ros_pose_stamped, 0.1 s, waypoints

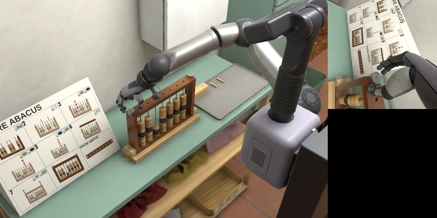R 491 165 228, 0 -1 -100, 75 66 0, 35, tips 13 16 104, 20 63 106, 5 63 105, -8 34 55. Base. Camera -277 762 1086, 54 -52 -66, -70 -71 0
pose: {position: {x: 0.4907, y: 0.1654, z: 0.2283}, orientation: {x: 0.414, y: 0.910, z: -0.002, w: 0.002}}
gripper: {position: 0.0347}
thumb: {thumb_x: 0.0127, thumb_y: 0.0159, thumb_z: 0.1043}
index: {index_x: 0.0199, index_y: 0.0633, index_z: 0.1057}
middle: {middle_x: 0.0051, middle_y: 0.0631, middle_z: 0.1051}
ring: {ring_x: -0.0080, ring_y: 0.0336, ring_z: 0.0552}
base: {forward: 0.0000, left: 0.0000, turn_left: 0.000}

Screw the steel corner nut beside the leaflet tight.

pose: {position: {x: 0.4910, y: 0.1656, z: 0.2544}, orientation: {x: 0.414, y: 0.910, z: -0.002, w: 0.003}}
gripper: {position: 0.0340}
thumb: {thumb_x: 0.0129, thumb_y: 0.0159, thumb_z: 0.1043}
index: {index_x: 0.0199, index_y: 0.0634, index_z: 0.1057}
middle: {middle_x: 0.0050, middle_y: 0.0632, middle_z: 0.1050}
ring: {ring_x: -0.0080, ring_y: 0.0334, ring_z: 0.0548}
base: {forward: -0.0004, left: -0.0001, turn_left: 0.000}
